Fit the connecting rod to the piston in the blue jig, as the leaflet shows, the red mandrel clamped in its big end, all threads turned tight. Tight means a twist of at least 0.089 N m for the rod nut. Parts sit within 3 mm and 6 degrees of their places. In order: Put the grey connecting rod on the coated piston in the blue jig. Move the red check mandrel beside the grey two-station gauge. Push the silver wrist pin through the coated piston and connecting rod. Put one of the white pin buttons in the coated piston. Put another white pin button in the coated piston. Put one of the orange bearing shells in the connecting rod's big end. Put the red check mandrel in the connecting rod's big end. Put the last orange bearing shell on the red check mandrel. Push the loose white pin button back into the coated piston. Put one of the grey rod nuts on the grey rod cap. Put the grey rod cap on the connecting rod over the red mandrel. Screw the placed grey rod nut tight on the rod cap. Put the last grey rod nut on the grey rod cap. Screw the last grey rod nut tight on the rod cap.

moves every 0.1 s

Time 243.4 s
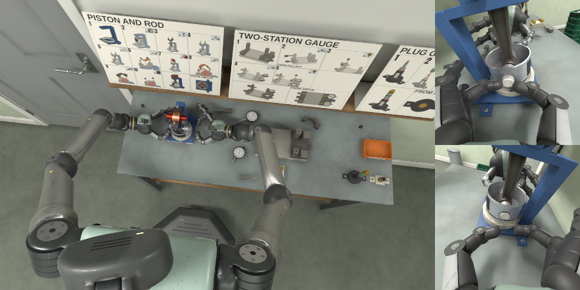C574 R482815352411540521509470595020t500480629i523602629m500518631r477602629e555758269 L453816357597525499492525404014t500517629i523422645m500485631r477422645e374747296

hold
L501500497
hold
L501499497
hold
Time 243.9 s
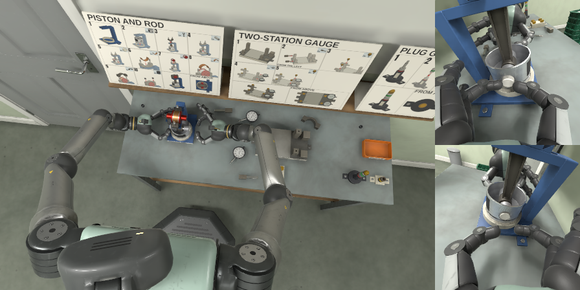C574 R482815352411540521509470595020t500480629i523602629m500518631r477602629e555758269 L453816357597525499492525404014t500517629i523422645m500485631r477422645e373747295

L501498497
L501498498
L501498499
hold
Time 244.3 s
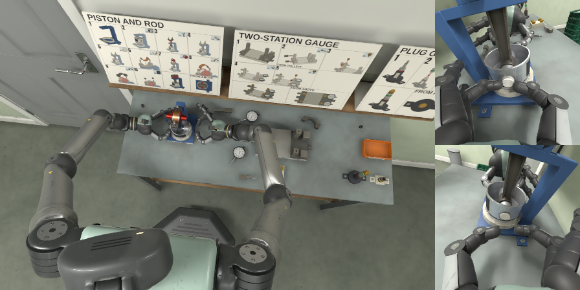C574 R482815352411540521509470595020t500480629i523602629m500518631r477602629e555758269 L453816356597525499492525404014t500517629i523422645m500485631r477422645e373747295

hold
L501499500
hold
hold
L501499498
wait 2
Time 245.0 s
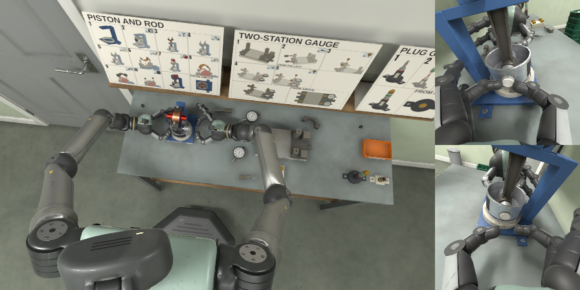C574 R482815352411540521509470595020t500480629i523602629m500518631r477602629e555758269 L454816357597525499492525404014t500517629i523422645m500485631r477422645e373747295

L502499498
hold
L503498498
hold
L504498498
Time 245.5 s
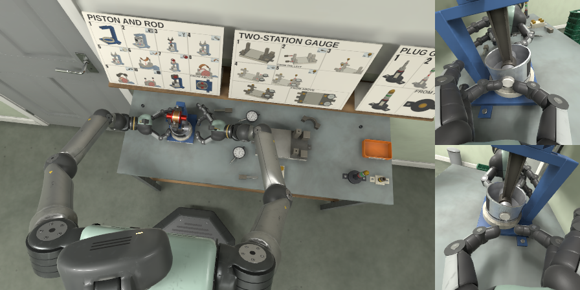C574 R482815352411540521509470595020t500480629i523602629m500518631r477602629e555758269 L454816357597525499492525404014t500517629i523422645m500485631r477422645e373747295

hold
hold
Lm500522485
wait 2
Rt500499500m500501500 Lt500493496m500512493
Lt500499500m500501500
Lt500501500m500499500
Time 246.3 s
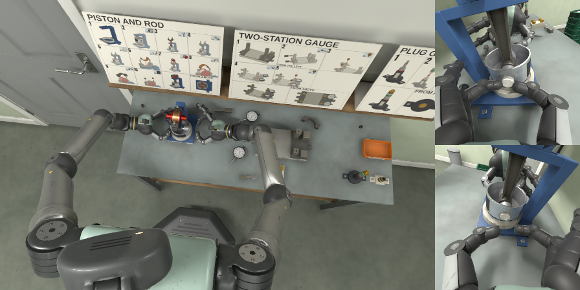C574 R482815352411540521509470595021t500480629i523602629m500518631r477602629e555758269 L454816357597525499492525404014t500517629i523422645m500485631r477422645e373747295

hold
Lt500502500m500499500
L503499498t500503500i500498499m500498500r500498499
Lt500505501m500495500
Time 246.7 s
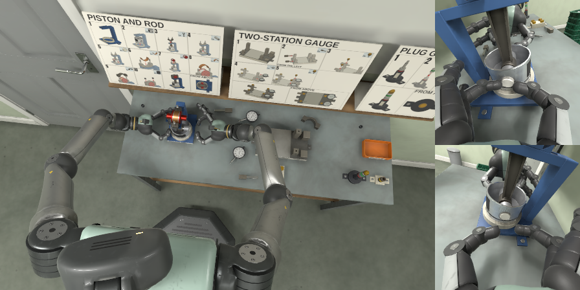C574 R482815352411540521509470595022t500479629i523602629m500519631r477602629e555758269 L454816357597525499492525404015t500517628i523422645m500484631r477422645e373747295

Lt500506502
Lt500506501m500495501
Lm500495502
Lt500504501
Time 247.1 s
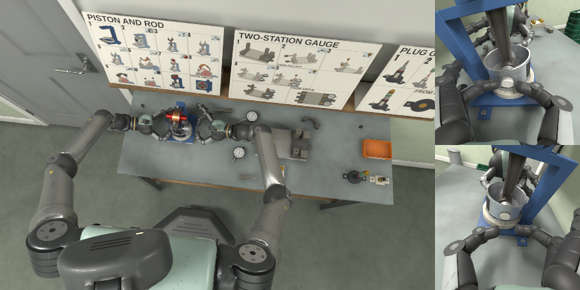C574 R482815352411540521509470595022t500479629i523602629m500519631r477602629e555758269 L454816356597525499492525404024t500522628i523421644m500480630r477420645e374747295

L502498499t500501501
Lt500498501i500477485m500500501r500479486
Lt500496500i500477486m500503499r500478485
R498500501 L499498499t500493498i500485491m500508497r500485490
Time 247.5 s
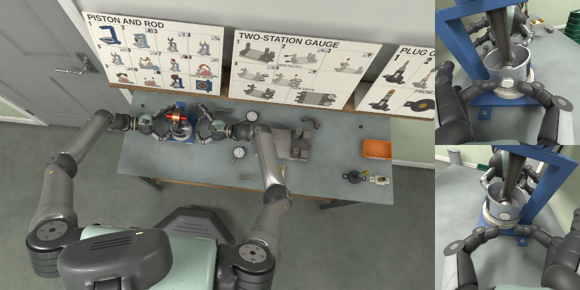C574 R482815352411540521509470595022t500479629i523602629m500519631r477602629e555758269 L454816356597525499492525404027t500523629i523405635m500478631r477407636e373747295

R494502506 L494498500t500490496i500503502m500513493r500501501
R491503509 L491499505i500506505m500511495r500506505
R488502508 L493499513t500502501i500496496m500496502r500495496
R490502506 L499497513m500492505
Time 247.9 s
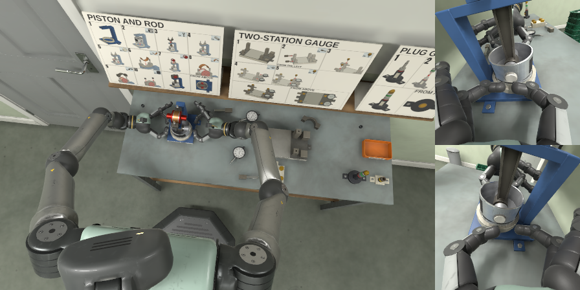C574 R479816355411539521509470595022t500479629i523602629m500519631r477602629e551756274 L452816358597525499492525404008t500515626i523405635m500490626r477406636e376745298

R492500502 L505497506i500493494
R495499499 L507498499
R495498498 L507498497
R496498499 L506498497
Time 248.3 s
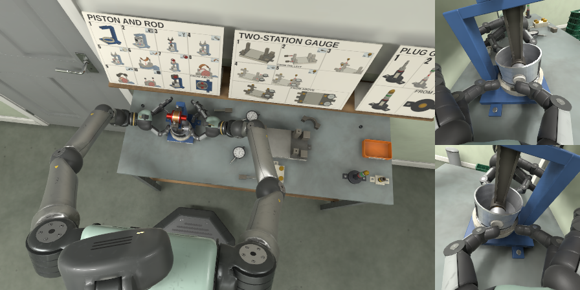C574 R475817357411539521509470595022t500479629i523602629m500519631r477602629e549756275 L454816361597525499492525404021t500520628i523397629m500481631r477398630e379745299

R496499499 L505499498
R496499499 L504499498t500501501
Rt500500501 L504499498
Lt500501502
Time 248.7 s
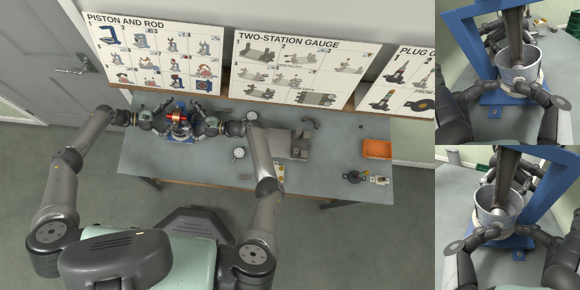C574 R475817357411540521509470595021t500480628i523602629m500519631r477602629e548756275 L454816361597525499492525404021t500520627i523397629m500481631r477398629e379745299

Rt500499502
Lt500502503
hold
R501498499t500498503 L501499499t500502503
R506498499 L496498499t500502503
R514496497 L487497499
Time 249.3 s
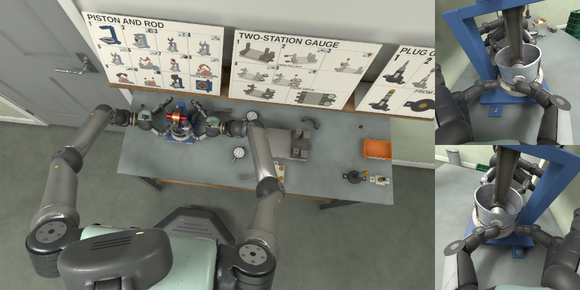C574 R476817357411540521509470595022t500479630i523602629m500519631r477602629e549756275 L454816361597525499492525404022t500521630i523397629m500481631r477398629e379745300

R522493495 L477495499
R524491493t500501499 L475493499t500499499
R520491494 L479493499
R513494496 L487495498
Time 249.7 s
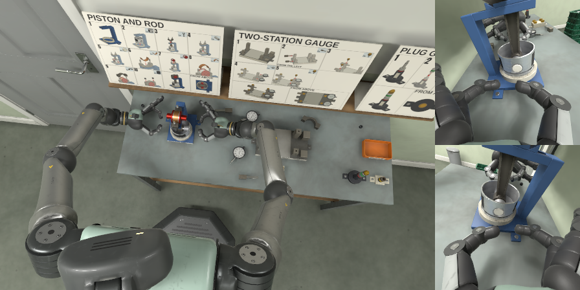C574 R485814355411540521509470595023t500479630i523602629m500519631r477602629e555755272 L444814362597525499492525404023t500521630i523397629m500481631r477398629e374742299

R505497498
hold
hold
hold
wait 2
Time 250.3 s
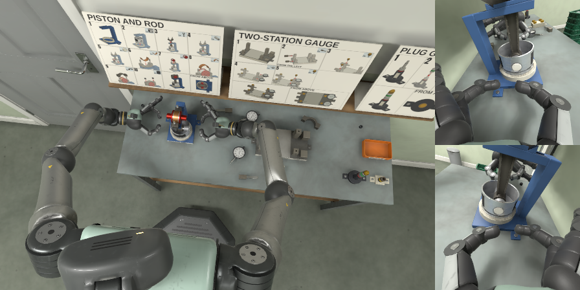C574 R486814355411540521509470595022t500479629i523602629m500519631r477602629e556755271 L443814362597525499492525404022t500521629i523397629m500481631r477398629e374742299

hold
L500498498
hold
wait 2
R500493498t500501499m500498499 L501492494t500503500m500496500
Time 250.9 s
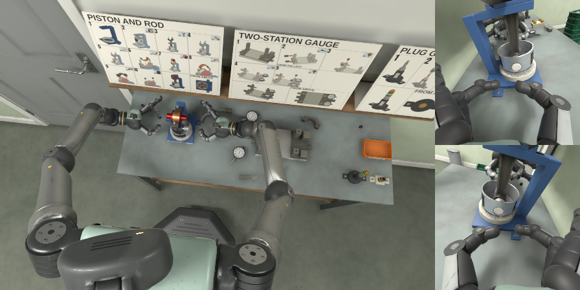C574 R486814355411540521509470595022t500479629i523602629m500519631r477602629e556755271 L442813361597525499492525404022t500521629i523397629m500481631r477398629e373742299

R501486498t500503498i500497503m500495498r500497503 L500484488t500507500m500493500e474500484
R501477498t500501499i500500501m500499499r500500501 L498472479t500510500m500490500e460500473
R499470498t500501500i500501500m500501501r500501500 L497461472t500512501m500489501
R500466498t500500501 L496453468t500512506m500488506
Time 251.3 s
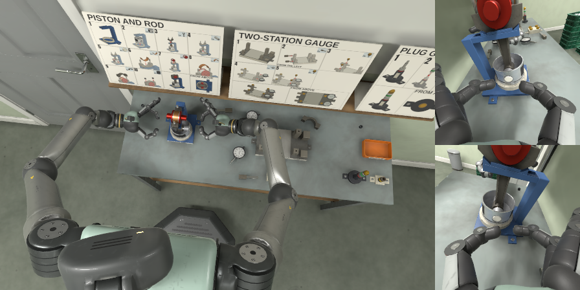C574 R486806355411540521509470595018t500481628i523602630m500516629r477602630e559755269 L442805356597526499492525404036t500527630i523397629m500474631r477398629e357742288

R500468498 L496449465t500513510m500488510
R501475499 L497448464t500511512m500492512
R501483499 L498448465t500511510m500489510
R500491499 L498451467t500511507m500489507e471478473
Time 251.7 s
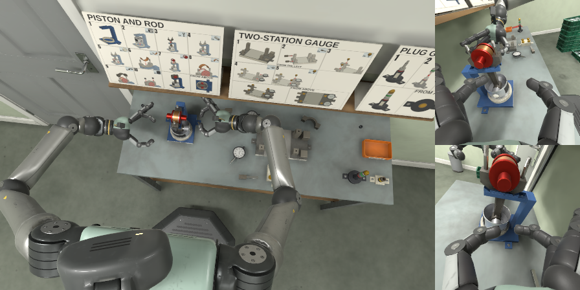C574 R486794355411540521509470595020t500480629i523603629m500518631r477603629e562755267 L440780339596526500493525404067t500543641i523397629m500458644r477398629e340737271

R500497499 L498457470t500511503m500488503
L499469478t500511501m500488501
L499479485t500513500m500488500
L500490493
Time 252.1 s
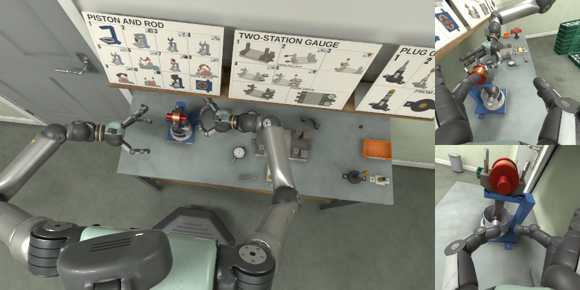C574 R486793355411540521509470595020t500480629i523603629m500518631r477603629e562755267 L439766329597526499492525404096t500557645i523397629m500444647r477398629e331729263

hold
hold
hold
hold
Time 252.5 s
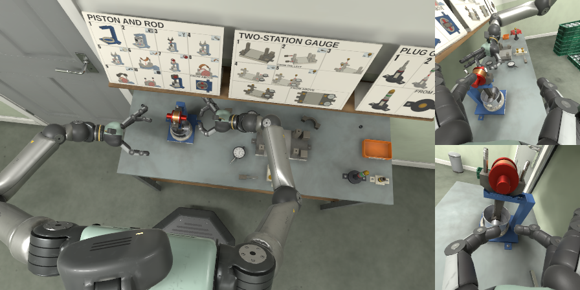C574 R486793355411540521509470595020t500480629i523603629m500518631r477603629e562755267 L439766329597526499492525404106t500562645i523397629m500439647r477398629e331728263

hold
hold
L500500499
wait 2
L501499499
hold
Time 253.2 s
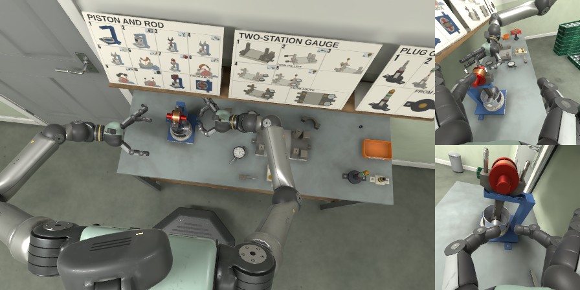C574 R486793355411540521509470595020t500480629i523603629m500518631r477603629e562755267 L438766329597525499492525404106t500563645i523397629m500439647r477398629e331729263

B500499500
B500494500
B500487500
B500480500
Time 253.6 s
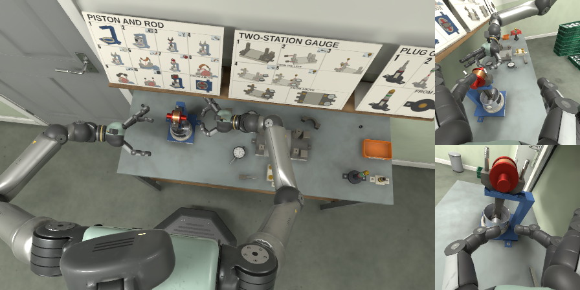C574 R489793354411540521509470595020t500480629i523603629m500518631r477603629e565755267 L441766329597525499492525404106t500563645i523397629m500439647r477398629e334729263

B500474500
B500468500
B500462500
B500457500
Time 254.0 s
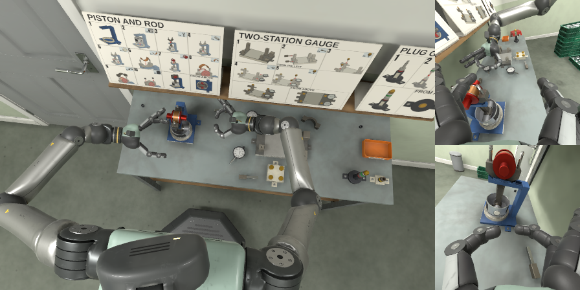C574 R504794352411540521509470595020t500480629i523603629m500518631r477603629e578755265 L457766327597525499492525404106t500563645i523397629m500439647r477398629e348729261

B500451500
B500447500
B500442499
B500439499
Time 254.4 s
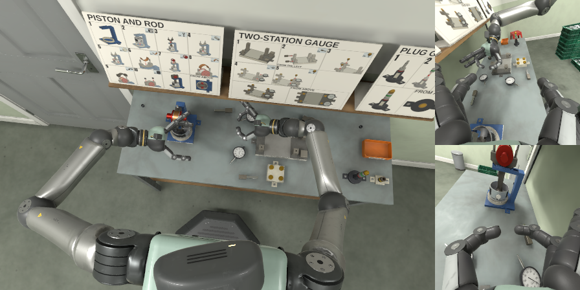C574 R525793350411540521509470595020t500480629i523603629m500518631r477603629e601755262 L477766324597525499492525404106t500563645i523397629m500439647r477398629e370729258

B500435500
B500433500
B500431499
B500429499
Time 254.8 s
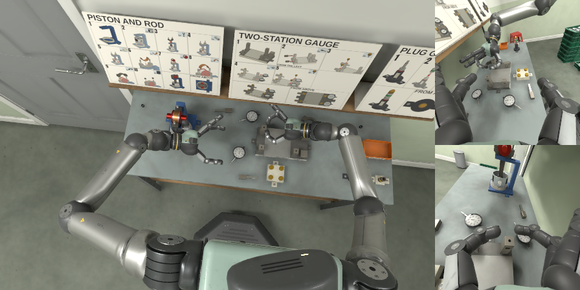C574 R558793346411540521509470595020t500480629i523603629m500518631r477603629e631755258 L511766320597525499492525404106t500563645i523397629m500439647r477398629e400729255

B500428500
B500428500
B500428500
B499429500
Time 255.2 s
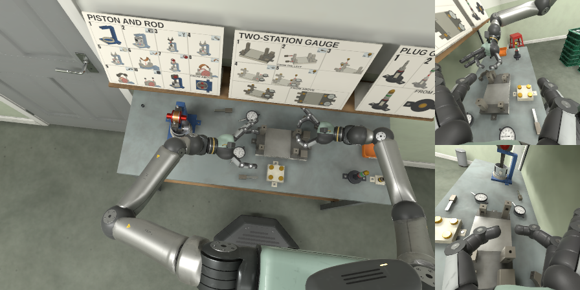C574 R590793341411540521509470595020t500480629i523603629m500518631r477603629e662755254 L542766316597526499492525404106t500563645i523397629m500439647r477398629e431729251

B499431499
B500434499
B500437500
B500439500
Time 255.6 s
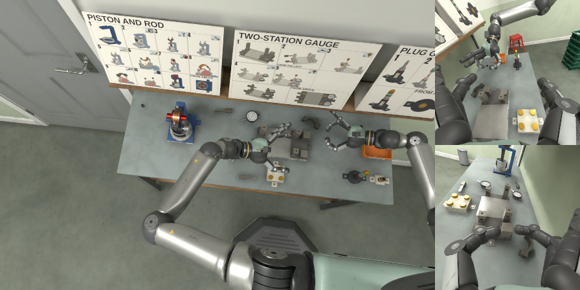C574 R619794337411540522510470595020t500480629i523603629m500518631r477603629e691755250 L571766312597526498492525404106t500563645i523397629m500439647r477398629e460729247

B500443500
B500449500
B500453499
B500458499
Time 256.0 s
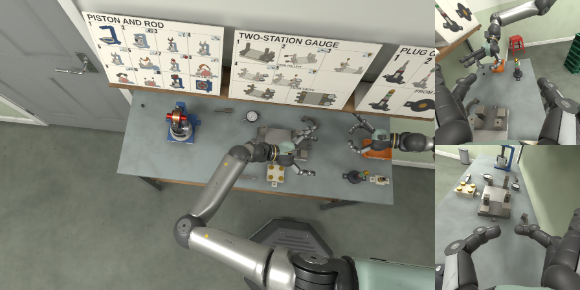C574 R641793335411540522510470595020t500480629i523603629m500518631r477603629e714755247 L594766309597526498492525404106t500563645i523397629m500439647r477398629e483729244

B500463500
B500469500
B500476500
B500483500
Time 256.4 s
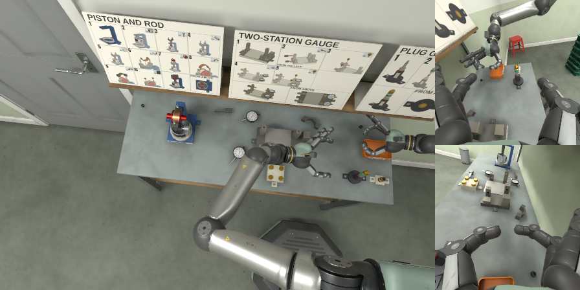C574 R653794333411540522510470595020t500480629i523603629m500518631r477603629e728755245 L606766308597526498492525404106t500563645i523397629m500439647r477398629e497729242

B500490500
B500496500
hold
hold
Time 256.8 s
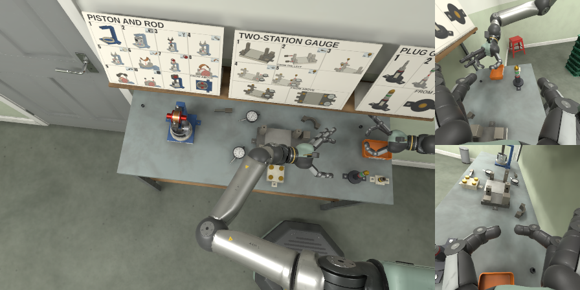C574 R655793333411540522510470595020t500480629i523603629m500518631r477603629e731755245 L608766307597526498492525404106t500563645i523397629m500439647r477398629e500729242

hold
hold
hold
R502501500504500496500
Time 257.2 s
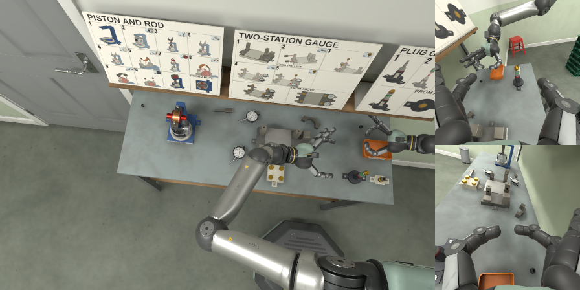C574 R655794333411540522510470595020t500480629i523603629m500518631r477603629e731755245 L607766307597526498492525404106t500563645i523397629m500439647r477398629e500729242

R504504503509499492500
R506507505515498487500
R508509507519497483500
R508510507520496480500
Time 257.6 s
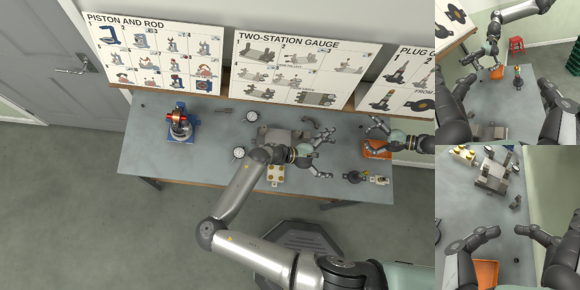C574 R658798336420552529497448585020t500480629i523603629m500518631r477603629e733754243 L607766307597525498492525404106t500563645i523397629m500439647r477398629e500729242

R508510508520495479500
R509510508519494478500
R508510508517494478500
R508510508516493478500
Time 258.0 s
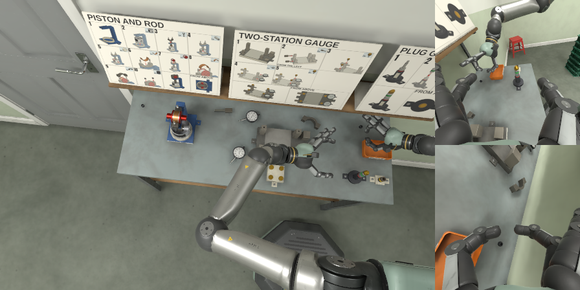C574 R661802340434565538473433569020t500480629i523603629m500518631r477603629e736752243 L607766307597526498492525404106t500563645i523397629m500439647r477398629e500729242

R508511508515492477500
R508510508514491476500
R507511508513491475500
R507510508512490475500
